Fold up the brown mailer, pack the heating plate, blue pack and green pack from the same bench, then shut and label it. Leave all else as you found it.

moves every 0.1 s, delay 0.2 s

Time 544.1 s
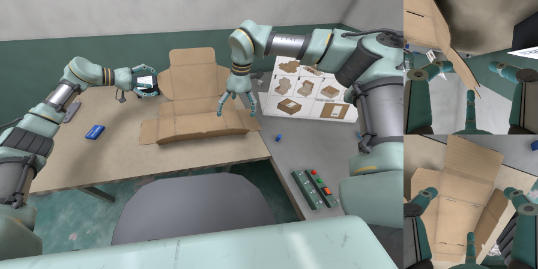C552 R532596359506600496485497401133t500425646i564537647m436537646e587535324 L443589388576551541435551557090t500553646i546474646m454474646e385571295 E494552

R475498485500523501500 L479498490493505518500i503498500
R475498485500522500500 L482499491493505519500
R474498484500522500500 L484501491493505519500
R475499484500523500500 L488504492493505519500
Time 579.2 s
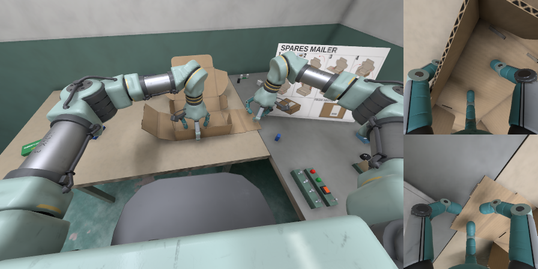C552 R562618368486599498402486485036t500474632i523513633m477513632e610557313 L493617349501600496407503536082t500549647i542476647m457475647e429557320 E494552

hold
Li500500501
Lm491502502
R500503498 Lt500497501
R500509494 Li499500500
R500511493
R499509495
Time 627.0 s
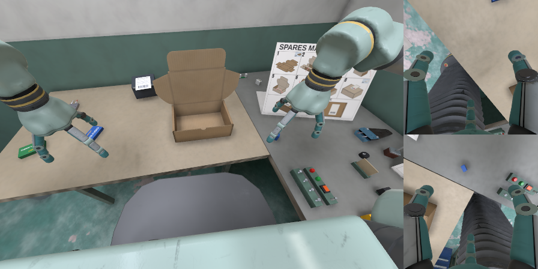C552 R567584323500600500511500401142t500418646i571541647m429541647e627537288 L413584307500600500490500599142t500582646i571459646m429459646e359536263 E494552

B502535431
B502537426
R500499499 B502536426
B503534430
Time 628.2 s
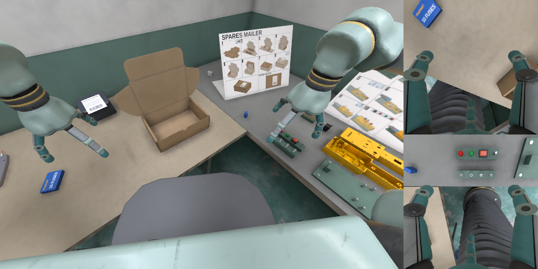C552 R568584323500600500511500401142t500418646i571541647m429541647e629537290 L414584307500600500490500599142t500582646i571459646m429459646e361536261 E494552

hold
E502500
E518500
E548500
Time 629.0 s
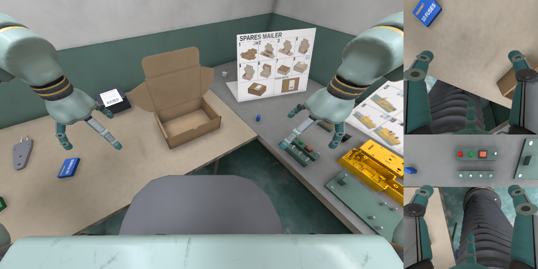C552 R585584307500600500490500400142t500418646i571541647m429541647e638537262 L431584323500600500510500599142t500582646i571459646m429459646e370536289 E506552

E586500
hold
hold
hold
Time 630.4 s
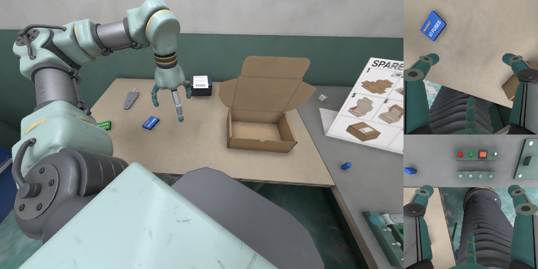C552 R610584258500600500444500417142t500418646i571541647m429541647e636537193 L470585353500600500566500575122t500569647i560465647m440466647e401540337 E534552

L448505539501516500500t500495500i496502500m504502500
L448505539501516501500t500499500i499501500
L447505539501516501500t500496501i487508500m514508500
L447505538501516501500t500499500i499501500m501501500
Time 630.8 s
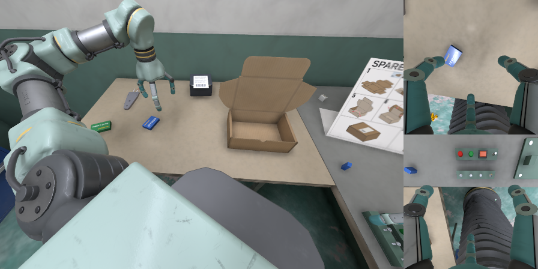C552 R611584258500600500444500417142t500418646i571541647m429541647e636537193 L452588367501600500579500561107t500562647i553469647m447470647e393544330 E534552

L448505538501516500500t500494500i493504500m506503500
L448504538501516500500t500498499i505497500m494497500
L448505539501516501500
L448505539501516501500
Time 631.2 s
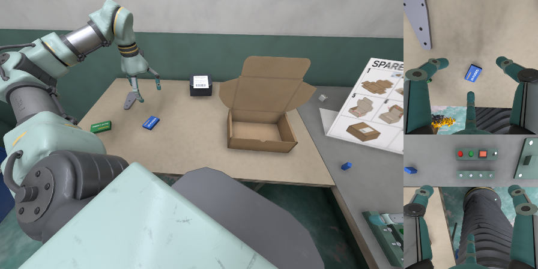C552 R611584258500600500444500417142t500418646i571541647m429541647e637537193 L434590381501600500589499545094t500559647i546473647m454473647e390546327 E534552

L448505539500516501500m498499500
L449504538501516501500e516488514
L451503536501515501500e521488519
L454502535502515501500e527488523
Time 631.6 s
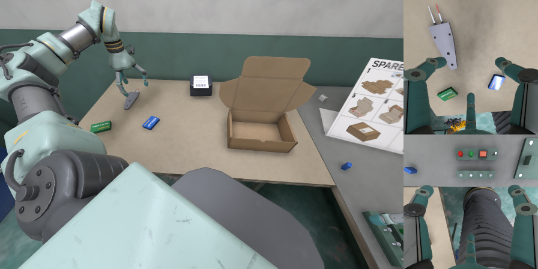C552 R611584258500600500444500417142t500418646i571541647m429541647e637537193 L413593397501600499597500525102t500559646i551471647m449471647e394544330 E534552

L466501525501511501500
L482500514
hold
L500498500501501500500
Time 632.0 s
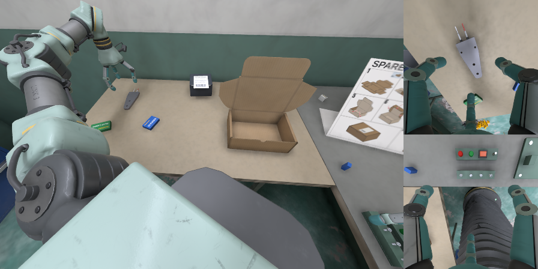C552 R611584258500600500444500417142t500418646i571541647m429541647e637537193 L401594406500600499599500512102t500559646i551471647m449471647e401541337 E534552

hold
hold
hold
hold
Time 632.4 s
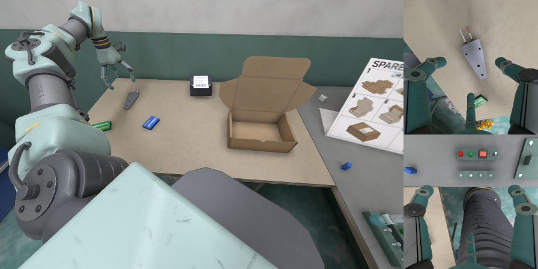C552 R611584258500600500444500417142t500418646i571541647m429541647e637537193 L400594407500600500599500511102t500559646i551471647m449471647e402541337 E534552

hold
L502497498
hold
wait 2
L501511497
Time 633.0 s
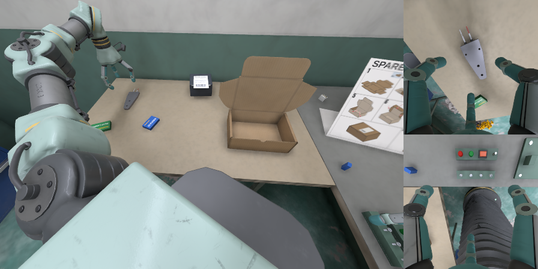C552 R611584258500600500444500417142t500418646i571541647m429541647e637537193 L400594407500600500599500511102t500559646i551471647m449471647e401541337 E534552

L501525495500501500500
L501535494
L501537494500501500500
L501538495
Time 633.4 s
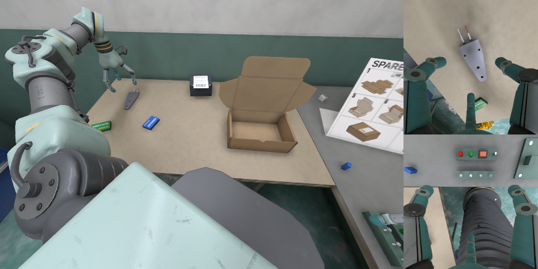C552 R611584258500600500444500417142t500418646i571541647m429541647e637537193 L400603406500600500599500510102t500559646i551471647m449471647e400544336 E534552

L501537497t500498500i498501500m502501500
L500531498t500494500i495503500m506503500
L500523499t500496500i498501500m502501500
L501513498t500500501
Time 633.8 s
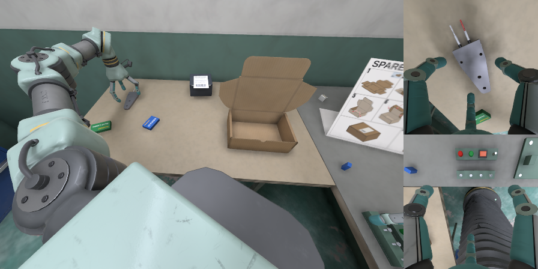C552 R611584258500600500444500417142t500418646i571541647m429541647e637537193 L401614405500600499600500510097t500556646i549472647m451472647e399549335 E534552

L502506498t500493500i489506499m511506499
L502501498t500499500i498501500m503501500
L502501499t500498500i496502500m503502500
Lt500499500
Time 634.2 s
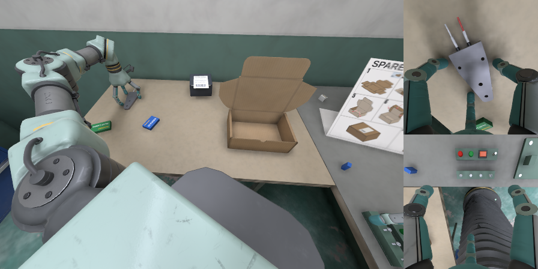C552 R611584258500600500444500417142t500418646i571541647m429541647e636537193 L401618406500600500599500510086t500551647i544474646m456474646e399550336 E534552

L501501499t500499500i500501500
Lt500497500i497503500m504503500
Lt500489500i490507500m510507500
Lt500488500
Lt500490499i490507500m510506500
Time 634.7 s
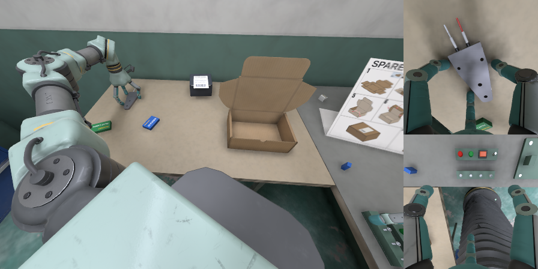C552 R611584258500600500444500417142t500418646i571541647m429541647e637537193 L401618406500600500599500510082t500548647i542475646m457475646e399550336 E534552

Lt500499499i500501500m500501500
Lt500488497i486510497m515509497
Lt500475493i471518490m529518490
Lt500466488i461524481m539523482
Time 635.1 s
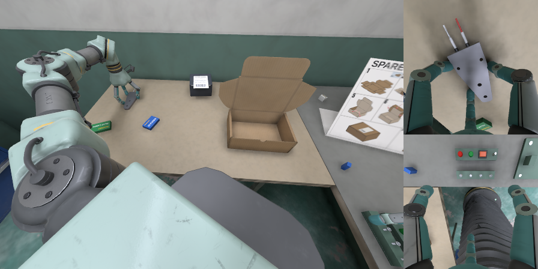C552 R611584258500600500444500417142t500418646i571541647m429541647e636537193 L401618406500600500599500510072t500543647i538477646m461477646e399550336 E534552

Lt500466487i466524482m528521485
Lt500470490i485523491m511519493
Lt500476493i500521497m497515499
Lt500481495i508519500m490512502
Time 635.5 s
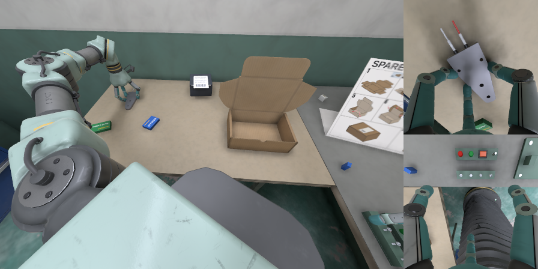C552 R611584258500600500444500417142t500418646i571541647m429541647e637537193 L401618406501600500599499510049t500542646i519477642m482481642e399550335 E534552

Lt500485497i511516501m485510503
Lt500486498i511513501m485508503
L501499499500501501500m490508500
L501496499t500482496i504515498m495512499
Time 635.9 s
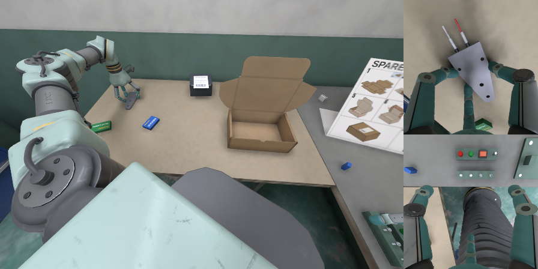C552 R611584258500600500444500417142t500418646i571541647m429541647e637537193 L401618406501600500599499510056t500544646i524480645m475481645e399550335 E534552

L500489498t500472492i497518496m502515497
L500475498t500468490i493520494m507517495
L500460498t500471491i492521494m508518495
L501450498t500473492i494520494m506517495
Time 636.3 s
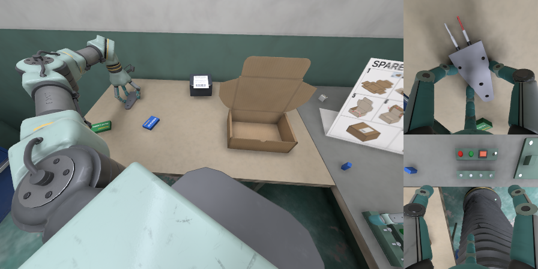C552 R611584258500600500444500417142t500418646i571541647m429541647e637537193 L401617405500600500600500509058t500545647i527481645m472482645e398549335 E534552

L500447498i495520495m504517496
L500447499t500474493i497520495m502517496
L500451499
L501465499
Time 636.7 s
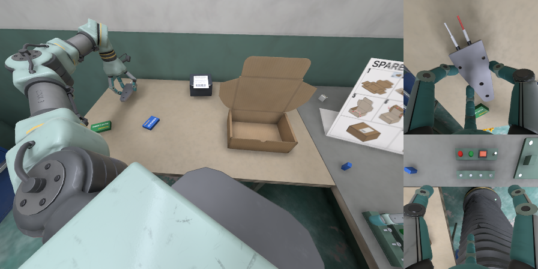C552 R611584258500600500444500417142t500418646i571541647m429541647e637537193 L401598405500600500600500509057t500545647i527482645m473483645e398544335 E534552

Lt500471492i495520495m504518495
Lt500470491i494521494m505519495
hold
hold
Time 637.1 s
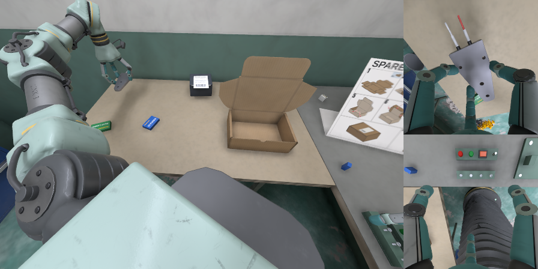C552 R611584258500600500444500417142t500418646i571541647m429541647e637537193 L401590405500600500600500509057t500546647i527482645m473484645e400541335 E534552

L518497487500493500500m504518495
L536497475500486500500
L550497466500481500500
L552497464500480500500
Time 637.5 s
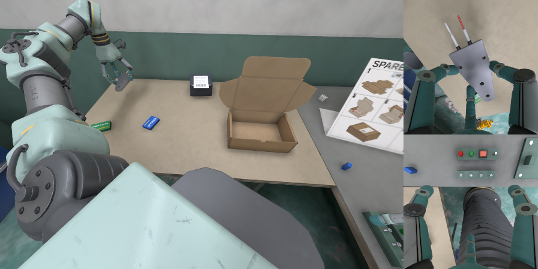C552 R611584258500600500444500417142t500418646i571541647m429541647e637537193 L406590402500600500599500516057t500546646i527483645m473484645e397542333 E534552

L552497464500480499500
L552498464500479499500
L552498464499479499500
L553498464499479499500
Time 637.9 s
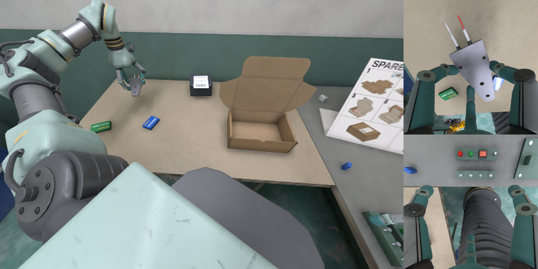C552 R611584258500600500444500417142t500418646i571541647m429541647e637537193 L424590390500600500592500539057t500546646i527483645m473484645e392545329 E534552

L553497464499480499500e506495505
L552498464500480500500
L552497464500480500500
L552498464500479500500
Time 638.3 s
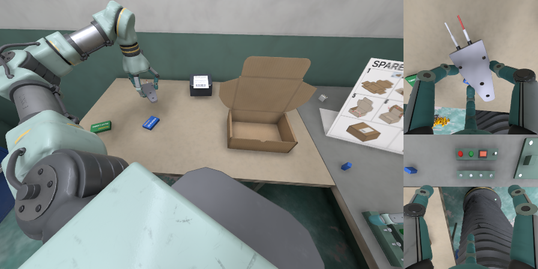C552 R611584258500600500444500417142t500418646i571541647m429541647e637537193 L445590377500600500578500563057t500546646i527483645m473484645e393545330 E534552

L552498465500479499500
L552498465500479499500
L551498464499479499500
L551498465499480499500e530490521
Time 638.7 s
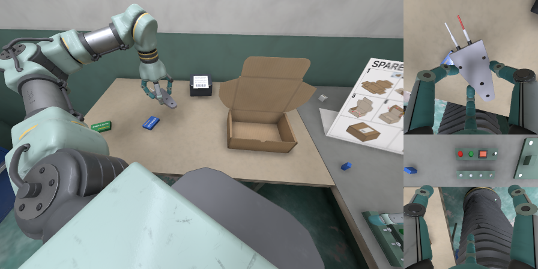C552 R611584258500600500444500417142t500418646i571541647m429541647e636537193 L461590366499600501562500578057t500546646i527483645m473484645e399543335 E534552

L551498465499480499500
L552498465500480499500
L552498464500479499500
L552498465500479500500
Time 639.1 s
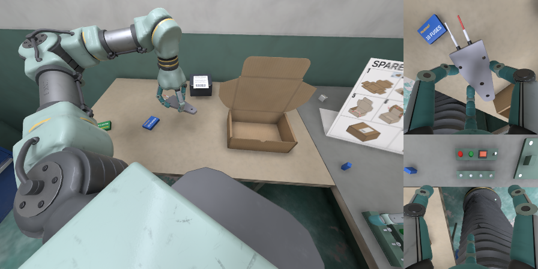C552 R611584258500600500444500417142t500418646i571541647m429541647e636537193 L479590354500600500542500591057t500546646i527483645m473484645e410539343 E534552

L552498467500479500500i495520494
L553498470500480499500
L554499475500484499500
L556499482500489499500
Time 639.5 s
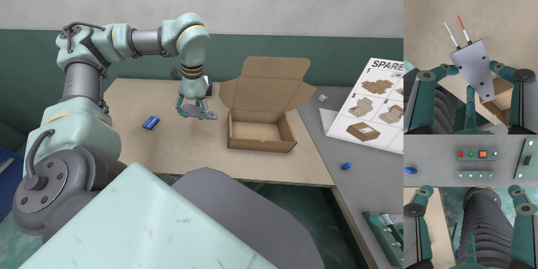C552 R610584258500600500444500417142t500418646i571541647m429541647e636537193 L497590343499600500518500598057t500546646i527483644m473484645e428538351 E534552

L559500489500493500500
L561500494500495499500
L561500497500496499500
L561500498500496499500
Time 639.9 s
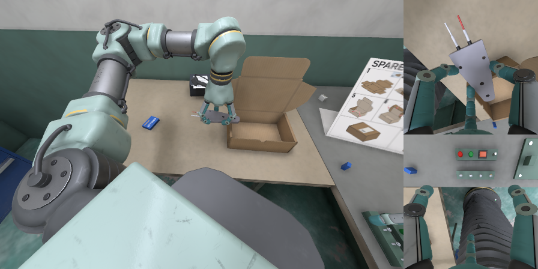C552 R610584258500600500444500417142t500418646i571541647m429541647e636537193 L518591338499600500507500600057t500546646i527483644m473484645e450538355 E534552

L560501498500496499500
L560502498500496499500
L557504498500496499500
L553507498501496499500
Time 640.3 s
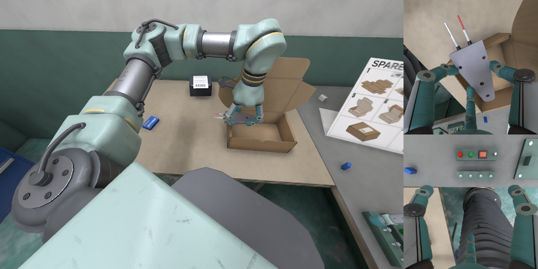C552 R610584257500600500444500417142t500418646i571541647m429541647e636537193 L539591338500600499502501600057t500546646i526483644m473484645e471539354 E534552

L541518498501497500500
L529531498
L514545499500499499500
L505551500
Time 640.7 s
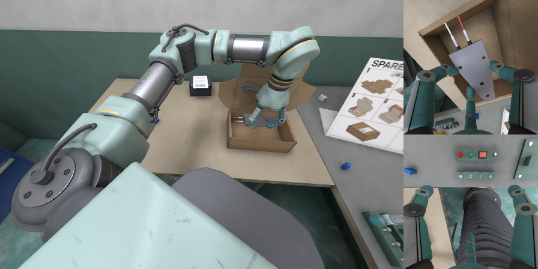C552 R610584257500600500444500417142t500418646i571541647m429541647e636537193 L555597337499600500498500600057t500546646i526483644m473484645e486542351 E534552

L499545500
L498533500
L499519499
L499511499
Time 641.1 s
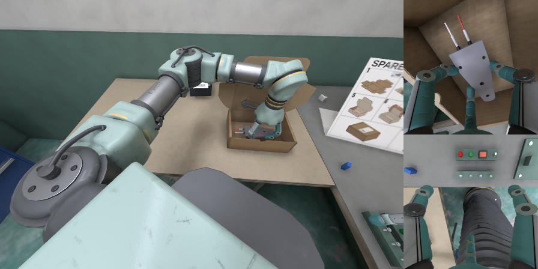C552 R610584257500600500444500417142t500418646i571541647m429541647e636537193 L557615337500600500498500600057t500546646i526483644m473484645e488553351 E534552

L499505499
hold
hold
Lt500476494i494513497m506510497
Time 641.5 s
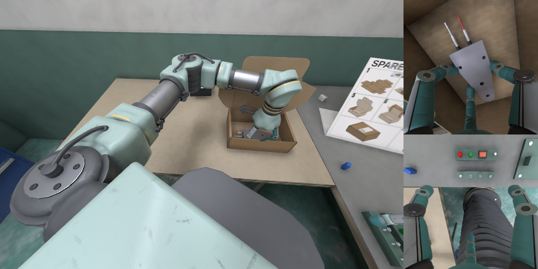C552 R610584258500600500444500417142t500418646i571541647m429541647e636537193 L557617337500600500498500600057t500546646i526483644m473484645e488555351 E534552

Lt500492499i498505499m501504499
Lt500501500i501500500m499500500
Lt500502500i502500500m498500500
L499499500500500500500t500502500i503500500m497500500
Lm498500500
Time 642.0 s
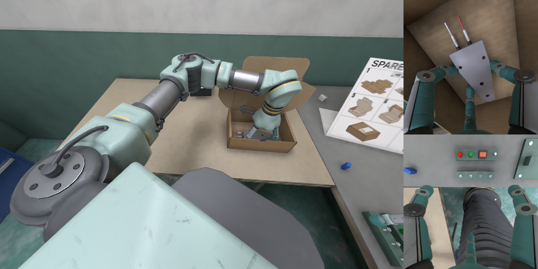C552 R610584258500600500444500417142t500418646i571541647m429541647e636537193 L557617337500600500498500600061t500549647i528481645m472482645e488555351 E534552

Lt500503500i505498500m495498500
Lt500504500i512495501m488494501
Lt500503500i513495501m488494501
Lt500499500i508497501m492496501
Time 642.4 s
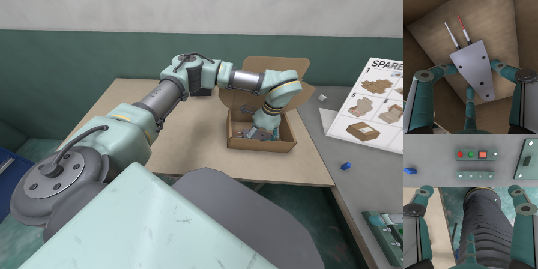C552 R610584258500600500444500417142t500418646i571541647m429541647e636537193 L557617337500600500498500600075t500552647i536478645m464479646e488555351 E534552

Li506498501m494497501
L498498499t500498500i505498501m495498501
L498497499m496498501
L498494499t500499500m497498500
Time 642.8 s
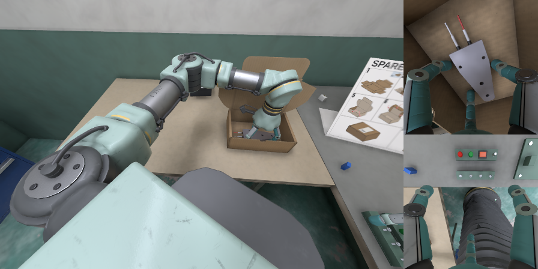C552 R610584258500600500444500417142t500418646i571541647m429541647e636537193 L557617337500600500498500600083t500551647i542476646m457476647e488555351 E534552

L499489500i500501500m500499500
L499478500i499501500m501500500
L498467500m502501500
L496455500i499500500
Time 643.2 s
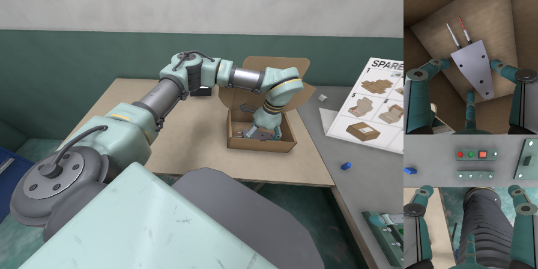C552 R610584257500600500444500417142t500418646i571541647m429541647e636537193 L557612337500600500498500600085t500550647i544475647m456474647e488553351 E534552

L491449500t500504500i502498500m498499500
L481453500500499500500
L470462500500497500500t500503500
L456476500500496500500
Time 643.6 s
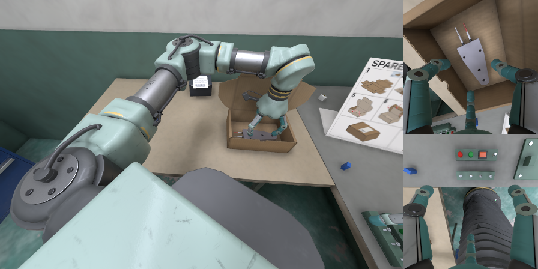C552 R610584258500600500444500417142t500418646i571541647m429541647e636537193 L555598337500600500497500600088t500553647i545474647m455474647e485542351 E534552

L445487501500495500500
L438495501499495501500
L435497502499494501500
L434498501500494501500
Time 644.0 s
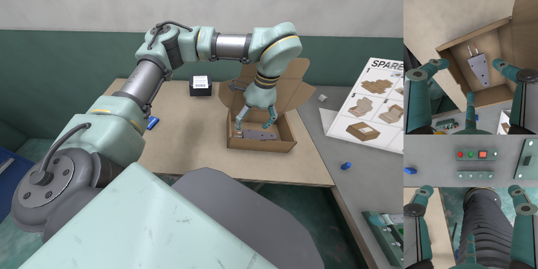C552 R610584258500600500444500417142t500418646i571541647m429541647e636537193 L538592338501600500492500600090t500553647i546473647m454474647e469539355 E534552

L434499502500494500500
L434500502500494500500
L436500504499494500500
L439500506500490501500
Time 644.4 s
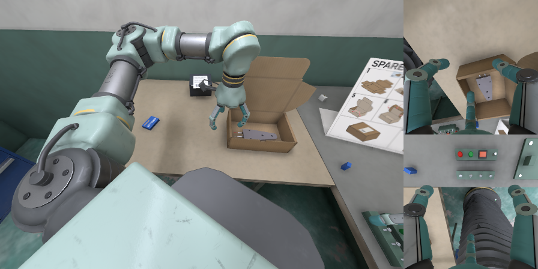C552 R610584258500600500444500417142t500418646i571541647m429541647e636537193 L515592339501600500485500599090t500553647i546473647m454474647e447540355 E534552

L442499509500485501500
L445500512500480501500
L448500515500478500500
L449500516500477500500
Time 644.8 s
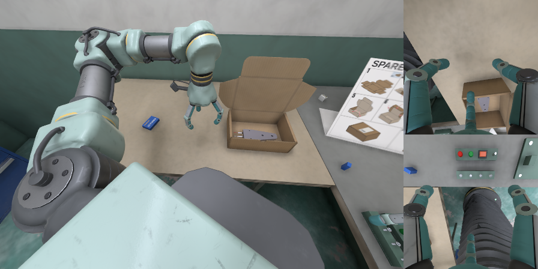C552 R610584258500600500444500417142t500418646i571541647m429541647e636537193 L495592342500600500469500595090t500553647i546473647m454474647e425542350 E534552

L450500516500477500500
L449500516500477501500
L450500516500477501500
L450500517500477501500
